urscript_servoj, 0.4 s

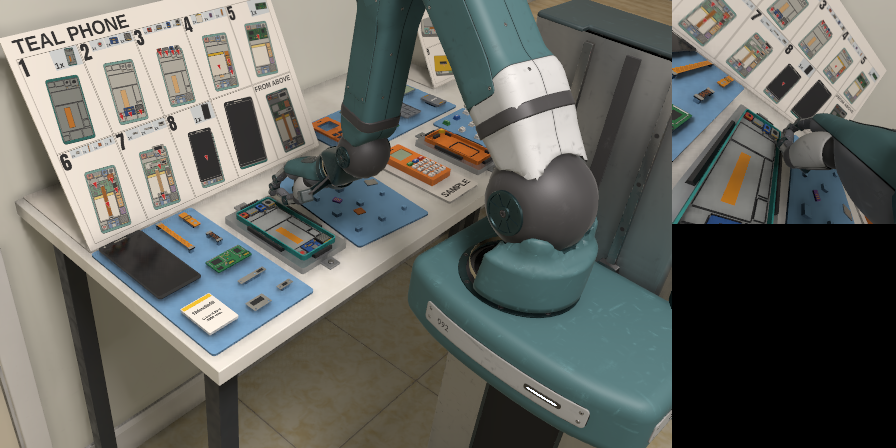R joints 99 37 137 -40 0, 2 -450 824, -2 -15 -99, -16 -97 16, 0, tips 33 78 95, 29 110 122, 5 40 64. Torso joints 628. Base. Camera 662 290 1507, -58 -57 -58, -73 68 7
servoj([1.7332, 0.6449, 2.3901, -0.6969, 0.0007])
rq_move(255)
set_thumb([0.033, 0.078, 0.095])
set_index([0.029, 0.110, 0.122])
set_middle([0.005, 0.040, 0.064])
set_torso([0.628])
set_base([0.000, 0.000, 0.0000])

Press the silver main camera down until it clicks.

servoj([1.7310, 0.6458, 2.3939, -0.7014, 0.0020])
set_thumb([0.033, 0.078, 0.094])
set_index([0.029, 0.110, 0.121])
set_base([0.000, 0.000, 0.0001])
